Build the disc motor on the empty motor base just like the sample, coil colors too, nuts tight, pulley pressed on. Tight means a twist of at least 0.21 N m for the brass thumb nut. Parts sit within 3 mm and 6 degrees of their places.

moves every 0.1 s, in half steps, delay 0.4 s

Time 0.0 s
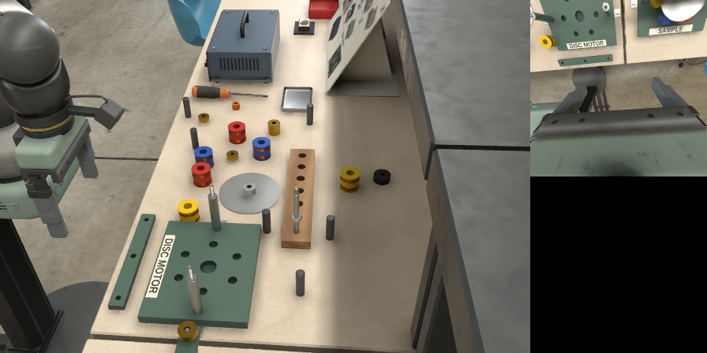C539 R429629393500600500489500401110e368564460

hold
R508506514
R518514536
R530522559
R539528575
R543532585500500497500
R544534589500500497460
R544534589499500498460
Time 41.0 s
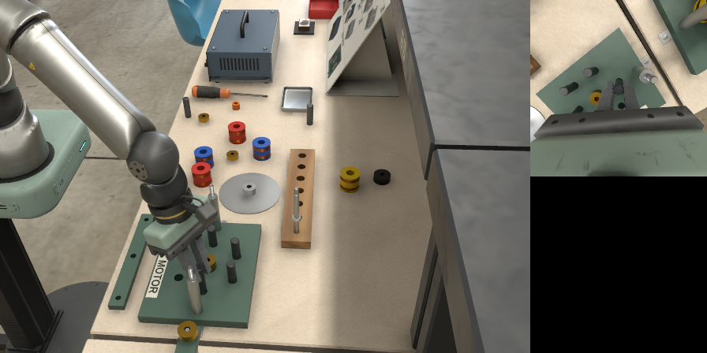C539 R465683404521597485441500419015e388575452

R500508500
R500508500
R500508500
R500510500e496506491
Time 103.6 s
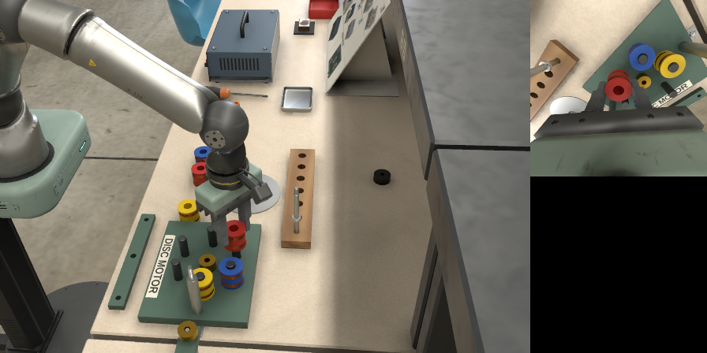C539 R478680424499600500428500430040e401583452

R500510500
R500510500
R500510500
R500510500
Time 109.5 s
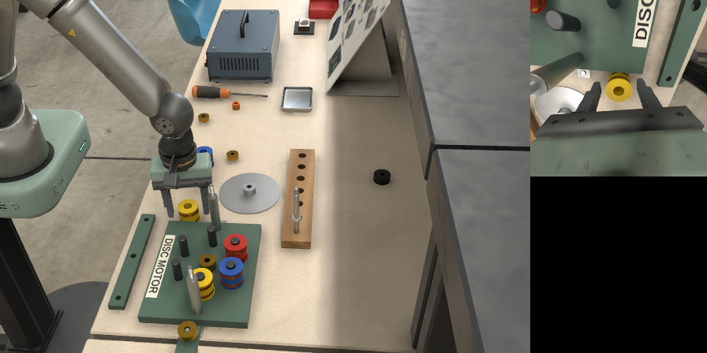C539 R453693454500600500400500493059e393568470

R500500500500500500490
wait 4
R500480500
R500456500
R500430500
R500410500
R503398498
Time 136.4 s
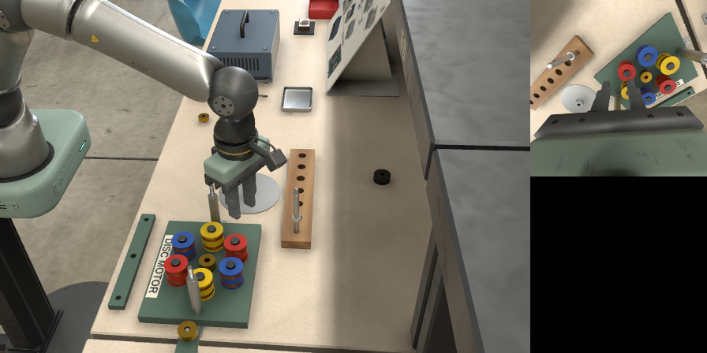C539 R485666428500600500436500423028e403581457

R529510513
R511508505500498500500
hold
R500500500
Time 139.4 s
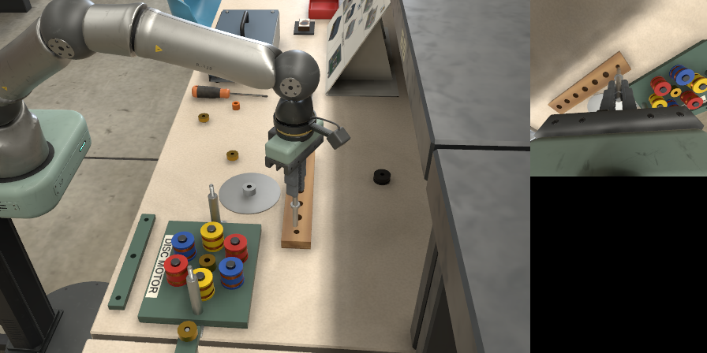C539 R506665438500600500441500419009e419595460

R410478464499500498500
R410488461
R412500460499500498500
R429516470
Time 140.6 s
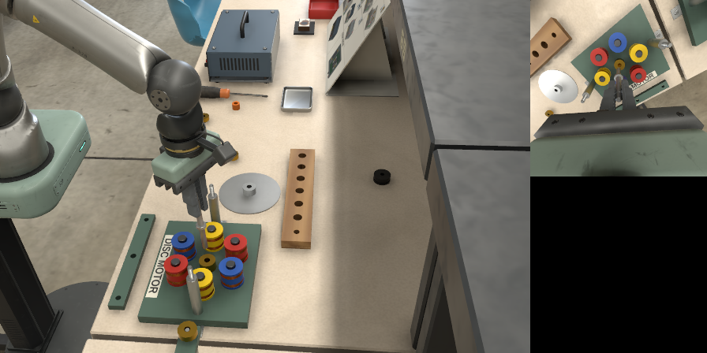C539 R465661420503600498441500419009e387570458

hold
hold
R500502500
R502508499
R502512499
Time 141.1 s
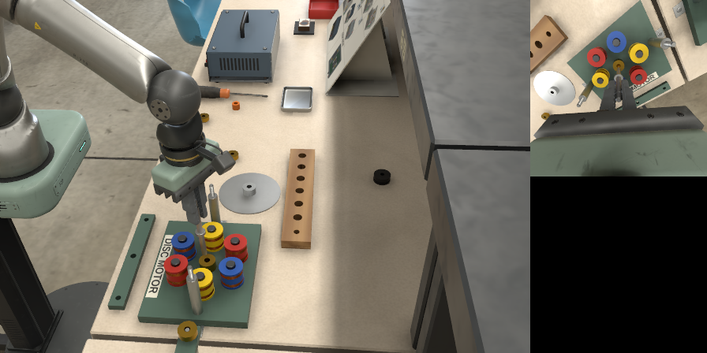C539 R464664420503600498441500419009e387571457

R500510500499500498500
R498508501
R500510500
R500512500
R500510500
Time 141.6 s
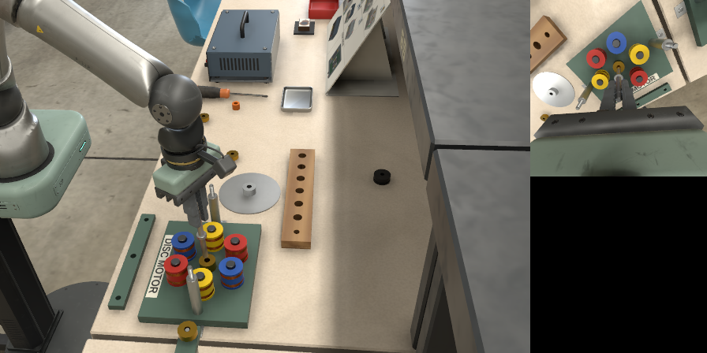C539 R465666419503600498441500419009e388572457

R500512500
R500516500
R500500500
hold
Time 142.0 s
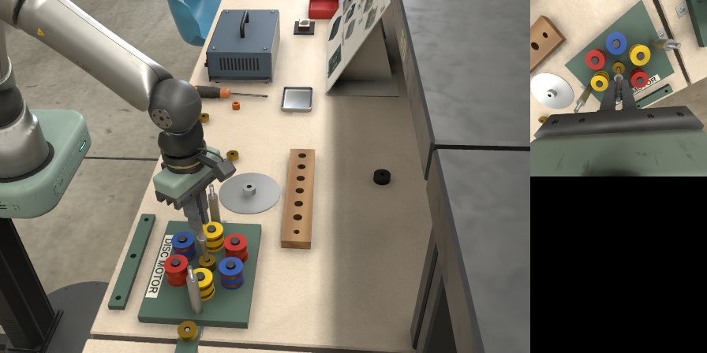C539 R465667419504600497441500419009e388572457

hold
hold
hold
hold
hold
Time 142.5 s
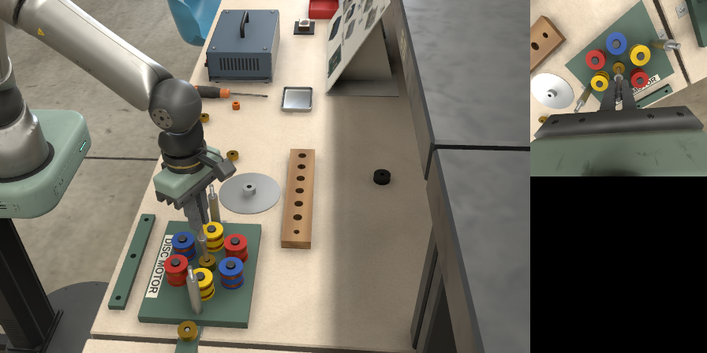C539 R465667419504600497441500419009e388572457

R500506500
R500510500
R498512501
R498510501
R498510501501500502500
R500510500
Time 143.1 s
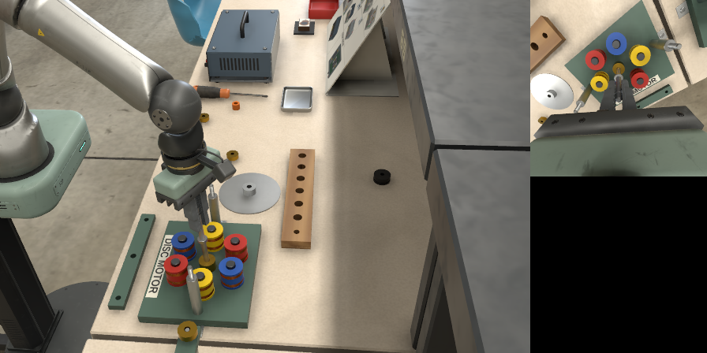C539 R465668419504600497441500419009e388572457

R500510500
R498508501
hold
hold
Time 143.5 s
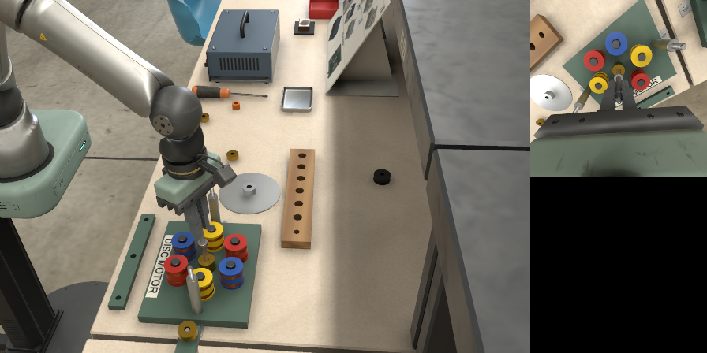C539 R465671419504600497441500419009e389572456

R498500501501500502510
R498500501501500502508
hold
R502486499
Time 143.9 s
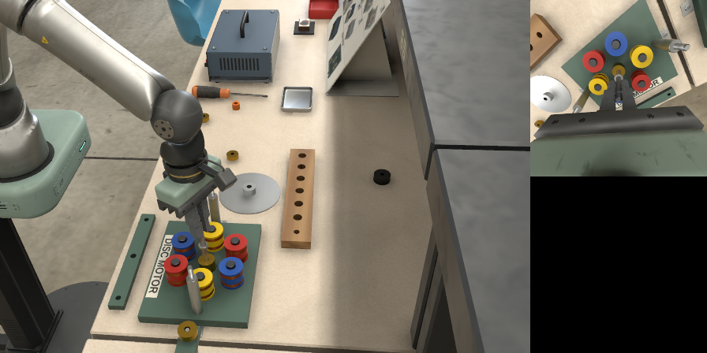C539 R465672419504600497441500419009e389573456

R500466500
R501452502
R501448502
R511454512
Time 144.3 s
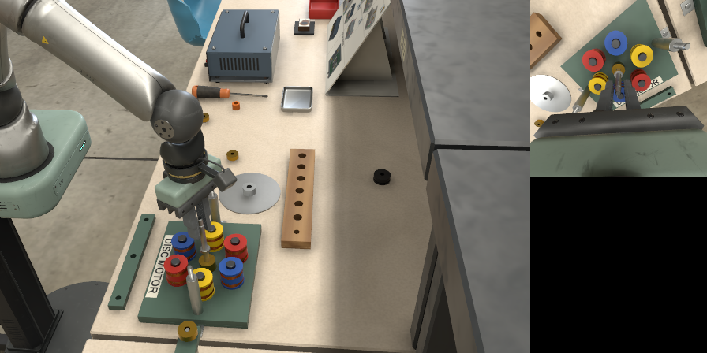C539 R464672420503600498441500419017e389573456

R524464527
R541488547
R555514564501500502500
R559534576
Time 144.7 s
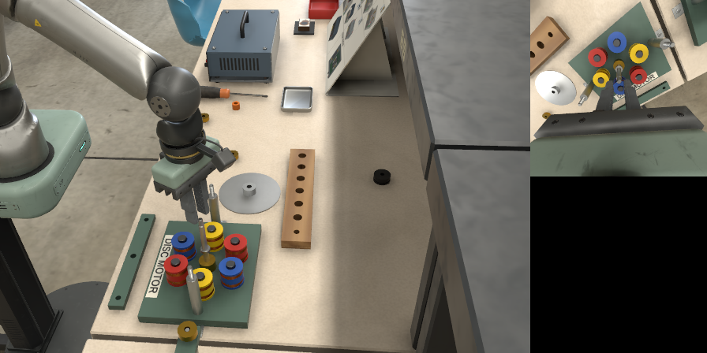C539 R465661420503600498441500419017e387571458

R557542582501500502529
R545544586e538516512
R534546592501500502500
R517544596
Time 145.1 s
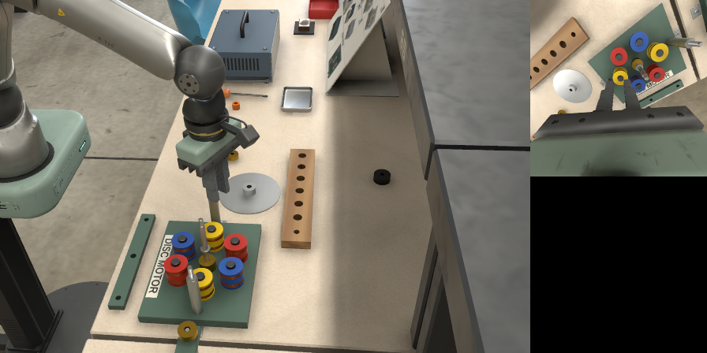C539 R475661432503600498441500419017e392571461

R507544599501500502500
R499552592
R498562583503500500500
R497560561
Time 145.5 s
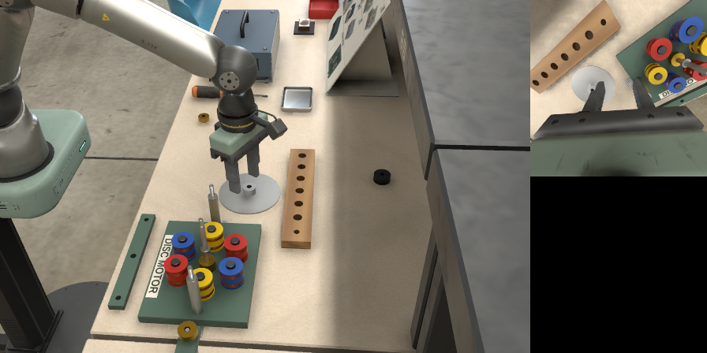C539 R484671451501600499441500419046e401575465

R497554534
R498536514
R500514503
hold
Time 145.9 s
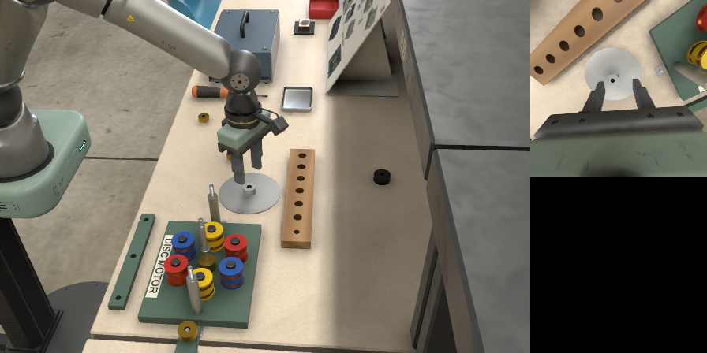C539 R484683471500600500441500419046e406576471

hold
R500518500
R500534500
R500534500e516518491
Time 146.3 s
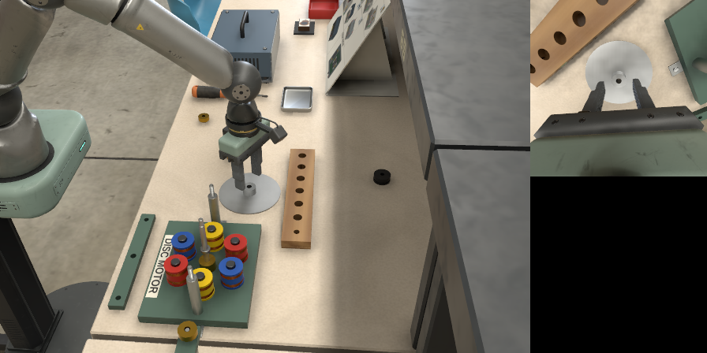C539 R483689473501600500441500419046e409578472

R501524502e511514492
R500514500
hold
hold
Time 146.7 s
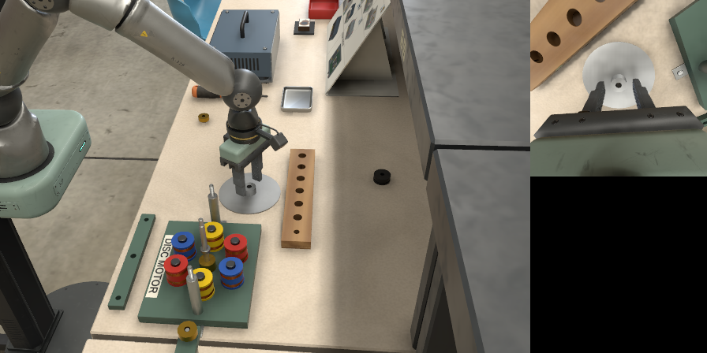C539 R484694473500600500441500419046e411580471

R500500500500500500460
R500500500500500500460
R500500500500500500474
hold
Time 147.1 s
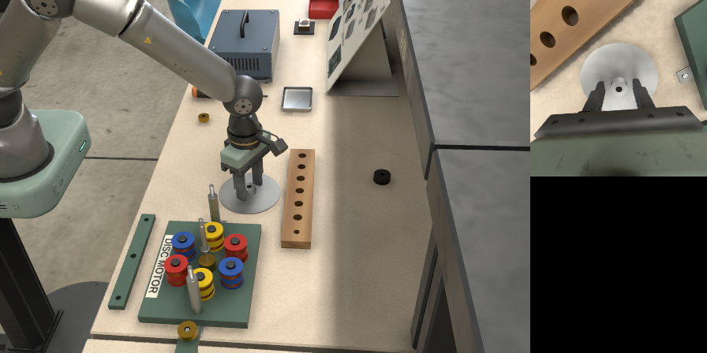C539 R484696473500600500441500419046e412581470

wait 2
R500480500
R499456498
R499428496
R499408491
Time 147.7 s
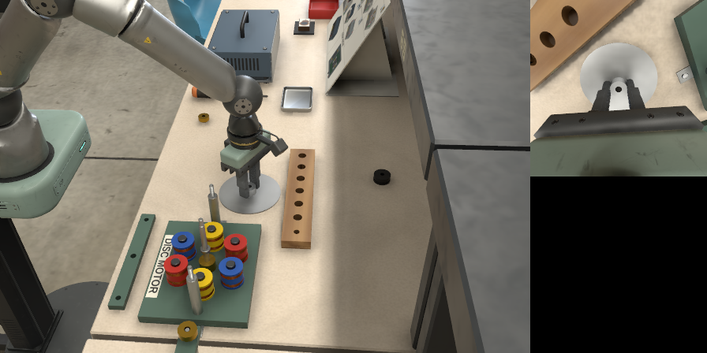C539 R484696473500600500441500419026e412581470

R496398484
R491398474
R485404459
R480416445
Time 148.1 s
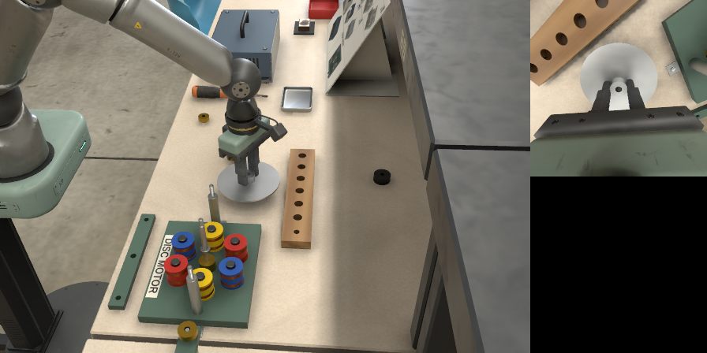C539 R484685473501600500441501419026e408578471

R477434428e466486483
R474454413e471494474
R470476403e477498472
R468494400e483502470
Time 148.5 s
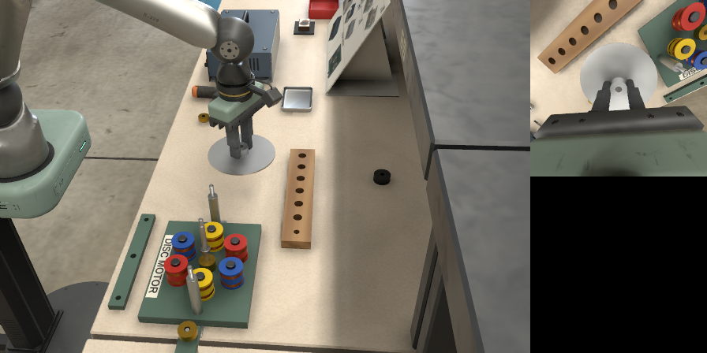C539 R481663465501600500441501419026e398570473

R466504398498500501500e487506468
R468506400e490510465
R468510407e492512464
R472516417
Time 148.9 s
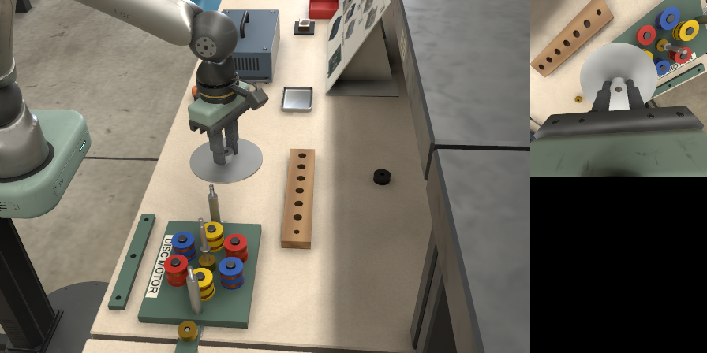C539 R475654446501600500441501419026e392568469

R482520444
R492522471
R497512490
hold
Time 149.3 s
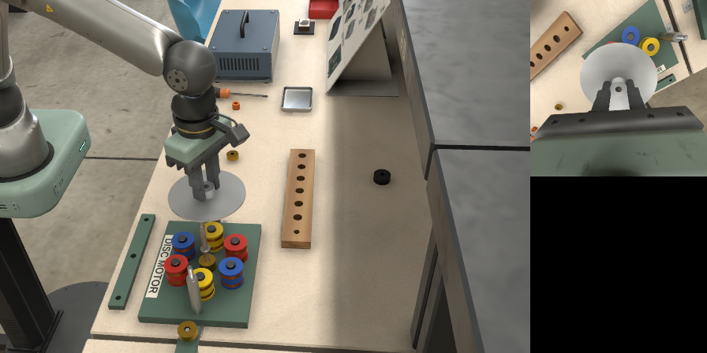C539 R468656425500600500441500419026e389570461

R498500501
hold
R500500500
R500504500
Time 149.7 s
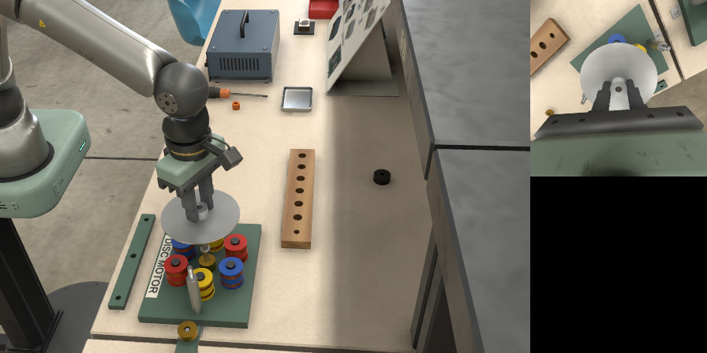C539 R466660419500600500441500419026e389572457

R500508500
R500510500
R500510500
R500510500
R500510500
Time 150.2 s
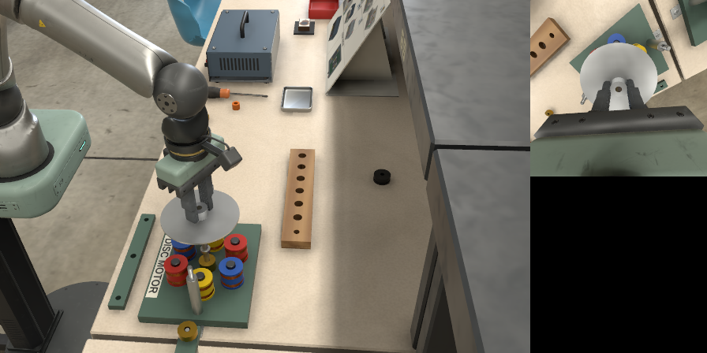C539 R466660419500600500441500419026e389572457

R500510500
R500508500
R500508500
R500510500
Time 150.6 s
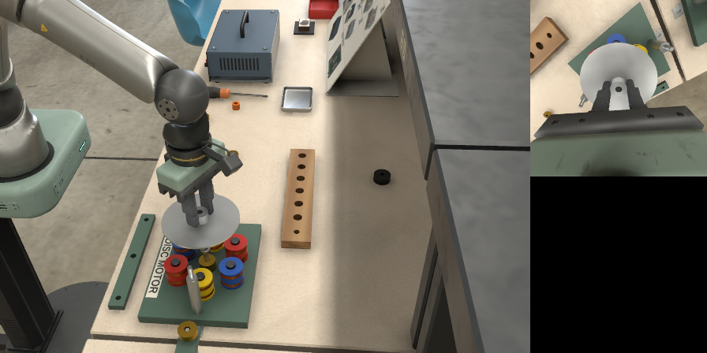C539 R466663419500600500441500419026e390573456

R500510500
R500510500
R500510500
R500510500
